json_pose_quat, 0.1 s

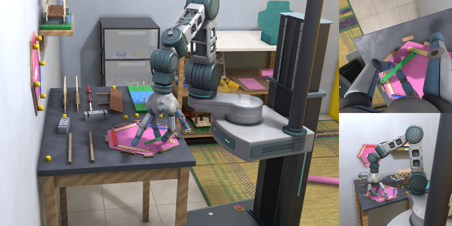R 441 95 824, 0 0 -100, 35 -94 0, 10, tips 0 -14 157, 112 0 148, 0 15 157, -112 0 147. Camera 903 1321 1442, -34 -86 -38, -93 35 4
{"arm": {"position": [0.441, 0.095, 0.824], "rotation": [0.001, 0.984, 0.179, 0.002], "gripper": 0.010, "thumb": [0.000, -0.014, 0.157], "index": [0.112, 0.000, 0.148], "middle": [0.000, 0.015, 0.157], "ring": [-0.112, 0.000, 0.147]}}

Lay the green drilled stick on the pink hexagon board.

{"arm": {"position": [0.437, 0.097, 0.815], "rotation": [-0.001, 0.983, 0.182, 0.000], "gripper": 0.000, "thumb": [0.000, -0.012, 0.156], "index": [0.113, 0.000, 0.147], "middle": [0.000, 0.010, 0.155]}}
